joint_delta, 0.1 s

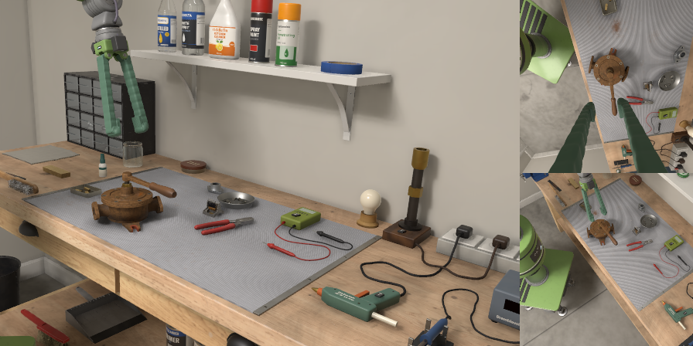R joints -30 18 107 -22 52 90, 574 180 273, 20 -22 -95, 73 68 0, 59. Torso joints 104. Camera 756 -1140 549, 12 95 -28, 99 -11 5

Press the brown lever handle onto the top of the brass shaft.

done
